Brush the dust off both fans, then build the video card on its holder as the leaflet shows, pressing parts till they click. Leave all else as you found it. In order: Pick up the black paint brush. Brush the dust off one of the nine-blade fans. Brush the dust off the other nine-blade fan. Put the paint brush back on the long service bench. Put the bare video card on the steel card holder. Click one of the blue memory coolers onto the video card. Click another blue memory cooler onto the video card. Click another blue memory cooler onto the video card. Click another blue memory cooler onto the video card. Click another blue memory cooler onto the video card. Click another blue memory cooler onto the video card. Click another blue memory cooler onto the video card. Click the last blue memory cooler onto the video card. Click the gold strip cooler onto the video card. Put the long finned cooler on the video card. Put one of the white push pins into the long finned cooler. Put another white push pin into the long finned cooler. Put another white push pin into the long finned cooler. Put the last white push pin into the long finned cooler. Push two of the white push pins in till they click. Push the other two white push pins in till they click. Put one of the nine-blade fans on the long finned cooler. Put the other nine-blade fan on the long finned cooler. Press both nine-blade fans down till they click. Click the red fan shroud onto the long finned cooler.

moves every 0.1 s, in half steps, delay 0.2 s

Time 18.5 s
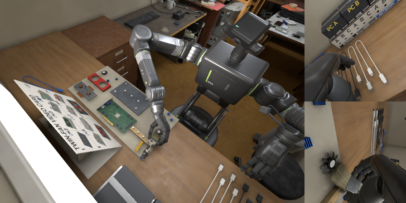C554 R518669316457570443587515452033t515523624i521571625m504570626r487568622l472568609e495605423 L609642289500600500566500575096t515512623i521394624m504394625r487393622l472396602e695629291

R522500489t501529491i500485496
R509500497t501531490i500484496
R478496514t501529491i499486497e496506519
R490498508t502531490i499484496e500496507
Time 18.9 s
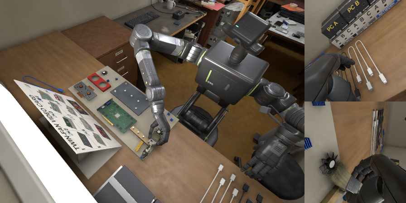C554 R519669316457570443587515452033t515523624i521571625m504570626r487568622l472568609e496604423 L609642289500600500566500575096t515512623i521394624m504394625r487393622l472396602e695629291

R522500489t501529491i499485496e509484477
R509500497t502531489i499484495e506490487
R480494515t501529490i499485496
R492498509
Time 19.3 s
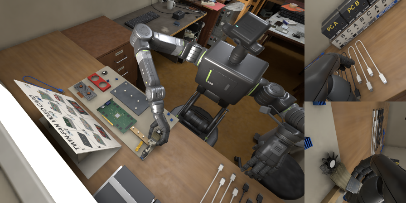C554 R518669316457570443587515452033t515523624i521571625m504570626r487568622l472568609e496603423 L609642289500600500566500575096t515512623i521394624m504394625r487393622l472396602e695629291

R521500490
R509500497t502531490i500484496
R477494516t501529491i500485497
R485496511e498502511
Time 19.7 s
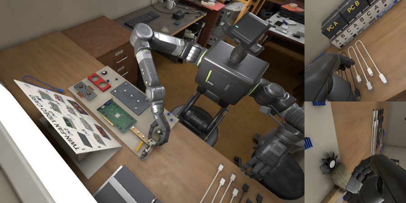C554 R519669316457570443587515452033t515523624i520571625m504570626r487568622l472568609e496603423 L609642289500600500566500575096t515512623i521394624m504394625r487393622l472396602e695629291

R515498496i500485496e510482482
R529486500t502531489i500484495
R518472520t501529491i499485496
R505462525498504499500
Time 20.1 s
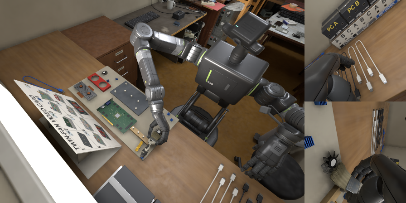C554 R518669317457570443587515452033t515523624i521571625m504570626r487568622l472568609e496602423 L609642289500600500566500575096t515512623i521394624m504394625r487393622l472396602e695629291

R500466522497508498500
R500480524494520491500e495508525
R500492532492534487500e483530539
R500498539489542485500e477554540
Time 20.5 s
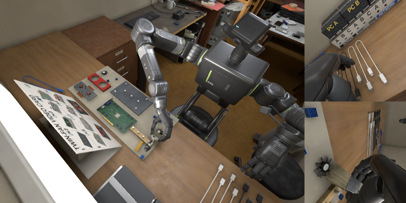C554 R520663320456569443586514450033t515523624i521571625m504570626r488568622l472568609e497599427 L610642289500600500566500575096t515512623i521394624m504394625r487393622l472396602e695629291

R499496540485544487500t502531490i500484496e478556539
R499496536485538490500t502535487i500482495m500487495r501495499
R500494524488528492500t503539485i500480494m500486495
R503496514493516495500t503540483i499479493m500485494
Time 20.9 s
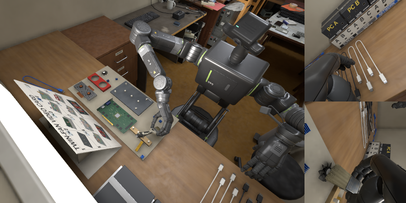C554 R520662326449570450573504432033t515523624i521571625m504570626r488568622l472568609e493607435 L610642289500600500566500575096t515512623i521394624m504394625r487393622l472396602e695629291

Rr500494498
R501498503t502534488i499483495m500487495r500495499
Rt501529491i500485496m500489496r500496499
hold
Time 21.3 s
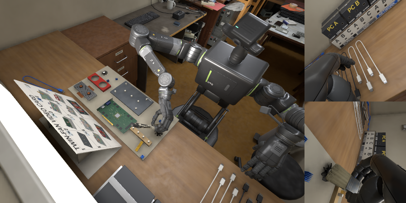C554 R519662331445570454560496420032t515523624i521571625m504570625r488567622l472568609e492612437 L609642289500600500566500575096t515512623i521394624m504394625r487393622l472396602e695629291

R501504503m501489496
R503516502501498503500
R496528502502496504500
R483534500
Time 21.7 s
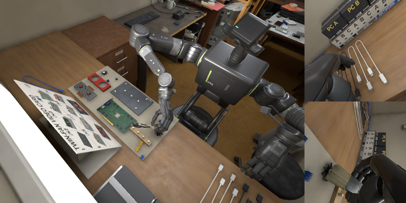C554 R519662331445570454561496420033t516523624i521571625m503570625r487567622l472568609e492612437 L609642289500600500566500575096t515512623i521394624m504394625r487393622l472396602e695629291

R482526490
R504512473
R510500482
R490500518
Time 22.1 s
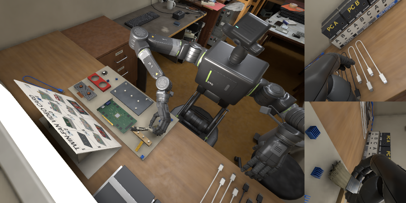C554 R517668330444569454562498421033t515523624i521571625m504570625r487567622l472568609e492615437 L609642289500600500566500575096t515512623i521394624m504394625r487393622l472396602e695629291

R486500524t501532489i499485496m500488496r501496499
R507496493t501530490i499486496m500489496
R515496481t501532489i499485496
R493500510t501530490i500486496e501496513
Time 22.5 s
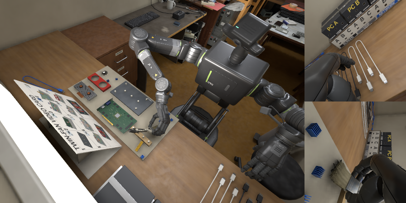C554 R517669329444569454562498421033t515522624i521571625m504570625r487567622l472568609e491616437 L610642289500600500566500575096t515512623i521394624m504394625r487393622l472396602e695629291

R485500521t501532489i500485496m501488496
R507494493t501529491m501489496
R516498484t501531490m501488496
R493500510t501529491i499486497m500489496
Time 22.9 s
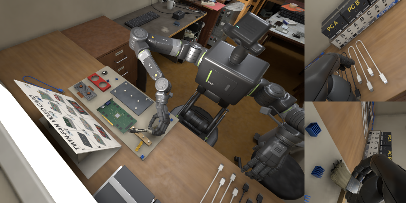C554 R516669330444569454562498421033t515523624i521571625m504570625r487567622l472568609e492615437 L609642289500600500566500575096t515512623i521394624m504394625r487393622l472396602e695629291

R485500521t501531489i499485496
R507496493t500529491
R514496483t501531490i500484496m501488496
R495500511t501530490i500485496
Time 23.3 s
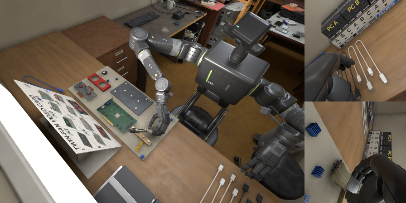C554 R516669330444569454562498421033t515523624i521571625m504570625r488567622l472568609e491616437 L609642289500600500566500575096t515512623i521394624m504394625r487393622l472396602e695629291

R487500523t501531490
R507496493t500529491m500489496
R515494481t501531490m500488496
R493500510t501530490e500494514
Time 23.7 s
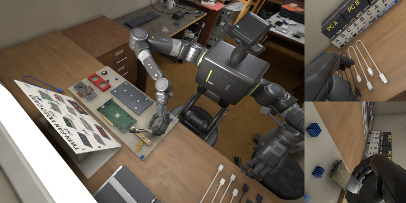C554 R516669330444569454562498421033t515523624i521571625m504570625r488567622l472568609e491616437 L609642289500600500566500575096t515512623i521394624m504394625r487393622l472396602e695629291

R485500521t501531489
R507496493t501529491m500489496
R517496483t501531489m500488495
R495502511t501529491i500486497m500489496
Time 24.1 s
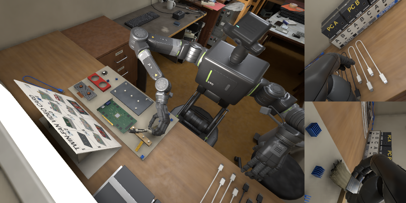C554 R516669330444569454562498421033t515523624i521571625m504570625r488567622l472568609e492615437 L609642289500600500566500575096t515512623i521394624m504394625r487393622l472396602e695629291

R485500521t501531489i500485496
R507496493t501529491i500486497
R514494483t501531490i499484496m501488496
R493500510t501530490i499485496m501489496
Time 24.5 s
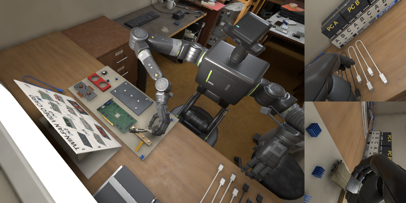C554 R517669329444569454562498421033t515523624i521571625m504570625r488567622l472568609e491615437 L610642288500600500566500575096t515512623i521394624m504394625r487393622l472396602e695629291

R484500523t501531490m501488496
R502498501t501529491m500489496
R518488488t501531490m500488496
R522476503t501529491i500486497m500489496
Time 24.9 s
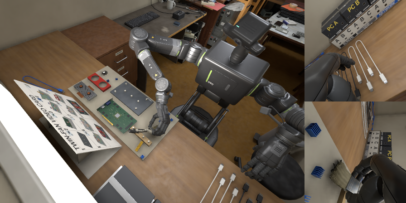C554 R516669330444569454562498421033t515523624i521571625m504570625r488567622l472568609e491616437 L609642289500600500566500575096t515512623i521394624m504394625r487393622l472396602e695629291

R512466518499502502500e505478511
R504466515501502503500 Le500500500
R493474495506508509500
R487482476509516518500
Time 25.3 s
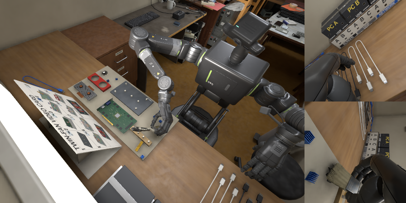C554 R519666329444569454562498422033t515523624i521571625m504570625r488567622l472568609e492613436 L609642289500600500566500575096t515512623i521394624m504394625r487393622l472396602e695629291

R486494468513520523500
R484494470511516522500
R489494480509512516500i499485496
hold
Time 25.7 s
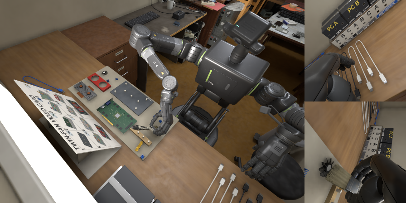C554 R517662328435566462556506417033t515523624i521571625m504570625r488567622l472568609e494607428 L609642289500600500566500575096t515512623i521394624m504394625r487393622l472396602e695629291

hold
R499498504499500502500
hold
hold
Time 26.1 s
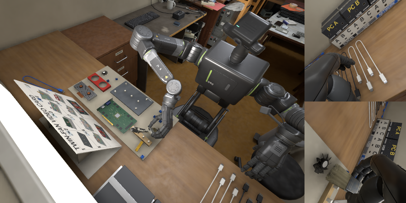C554 R515661324427562470549516414033t515523624i521571625m504570625r488567622l472568609e496605422 L610642289500600500566500575096t515512623i521394624m504394625r487393622l472396602e695629291

hold
hold
R502510501497500501500
R497522501496502499500
R483530503
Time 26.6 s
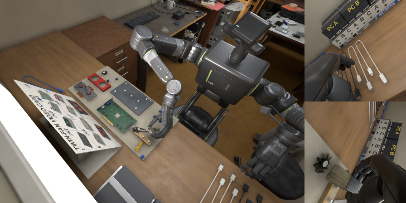C554 R515661324427561470549516414033t515523624i521571625m504570625r488567622l472568609e496605422 L610642289500600500566500575096t515512623i521394624m504394625r487393622l472396602e695629291

R472526502497500501500
R486518485
R505508472
R502500497
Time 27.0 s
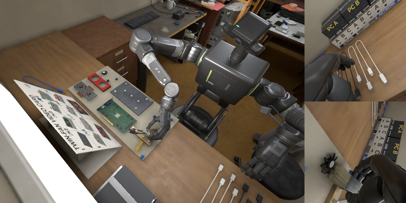C554 R512666324427560469548514413033t515523624i521571625m504570625r488567622l472568609e494609422 L610642289500600500566500575096t515512623i521394624m504394625r487393622l472396602e695629291

R487496530t501531490m501488496e496494531
R494496515t501530490m501489496e499494512
R511498481t501531490m501488496r500495499
R506500492t501530490m500489496
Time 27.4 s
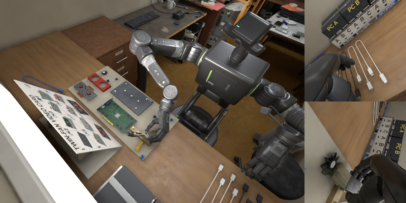C554 R512668322427560469548514414033t515523624i521571625m504570625r488567622l472568609e494610422 L610642288500600500566500575096t515512623i521394624m504394625r487393622l472396602e695629291

R489498524t501529491
R495496511t501533488i500483495m500488495r501494498
R511500481t501529491i500486496m500489496r501495498
R506500492
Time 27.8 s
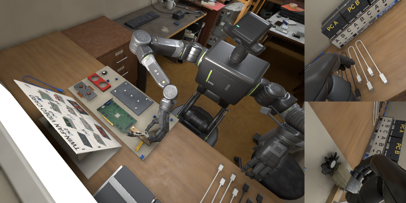C554 R511667323427560469548514414033t515523624i521571625m504570625r487567622l472568609e494610422 L610643288500600500566500575096t515512623i521394624m504394625r487393622l472396602e695629291

R489496524
R496496512t501534489i499484496m501488496e500496507
R511498481t501530490i499486496m501489496r501496499e509492470
R506500492t501534488i499484496m501488496
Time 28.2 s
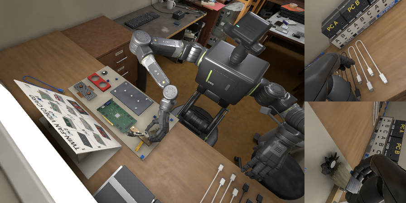C554 R511668323427560469548514414033t515522624i521571625m504569625r487567622l472568609e494611422 L610642288500600500566500575096t515512623i521394624m504394625r487393622l472396602e695629291

R487496525t501530490i500486496m500489496
R495498514t501533489i500484496m500488496
R511500481t501529490i500486496m500489496
R506500492t501534489i499484496m501488496
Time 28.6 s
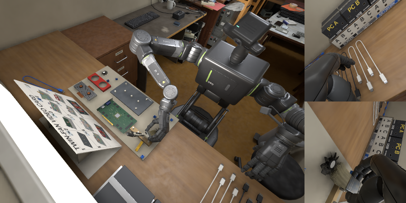C554 R512668322427560469548514414033t515523624i521571625m504570625r488567622l472568609e494610422 L610642288500600500566500575096t515512623i521394624m504394625r487393622l472396602e695629291

R489496524t501530490i499486496m501489496
R495496514t501533489i499484496m500488496
R511500481t501529490i500486496m500489496
R506500492t501533489i500484496m500488496e505492486
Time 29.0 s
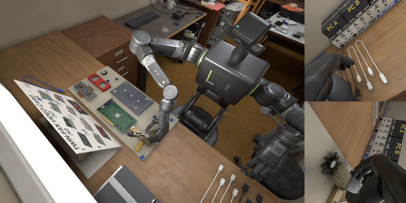C554 R512668322427560469548514414033t515523624i521571625m504570625r488567622l472568609e494610422 L610642288500600500566500575096t515512623i521394624m504394625r487393622l472396602e695629291

R489496524t501530491i500486497m501489496e497494525
R496496512
R511502481
R506500492t501532489i499485496
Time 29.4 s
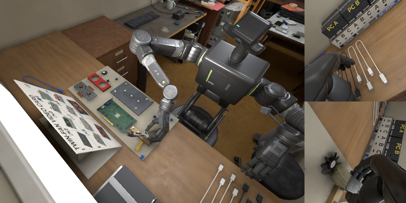C554 R512668322427560469548514414033t515522624i521571625m504570625r488567622l472568609e494609422 L610642288500600500566500575096t515512623i521394624m504394625r487393622l472396602e695629291

R487496525t501530490i499486496m500489496
R492494519t501534488i499484495m500488495
R510496490t501530490i500486496m500489496
R523488487t502534488i500484496m500488496
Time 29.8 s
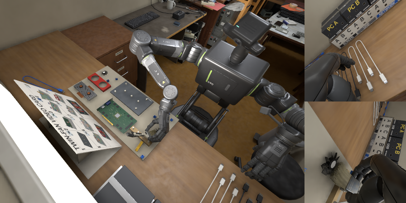C554 R511668323427560469548514414033t515522624i521571625m505570625r488567622l472568609e494610422 L610642288500600500566500575096t515512623i521394624m504394625r487393622l472396602e695629291

R526476508t501530491i500486497m500489497
R517468517500506500500m500489496e506474502
R510470514501514498500e512474486
R512480508503530495500e518476459
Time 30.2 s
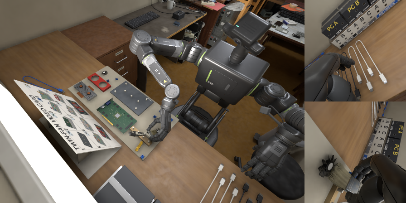C554 R515665323427560469548514414033t515523624i521571625m504570625r488567622l472568609e495609420 L609642289500600500566500575096t515512623i521394624m504394625r487393622l472396602e695629291

R515490506503546492500e523482438
R518498505504556491500t501532489i499485496e532484422
R519498508504558491500t502536487i499483495m501488495r500495498e533488423
R517498507503548492500t503539484i499480494m501486495r500494498e530490438
